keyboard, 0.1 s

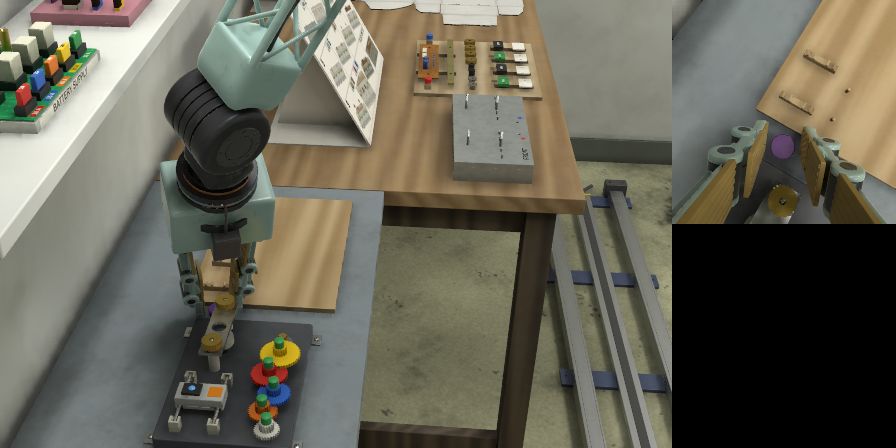R -161 721 978, -11 93 36, 96 0 28, 37. Base. Camera 759, 0 53 85, 100 0 0

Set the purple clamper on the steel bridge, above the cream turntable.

> x37
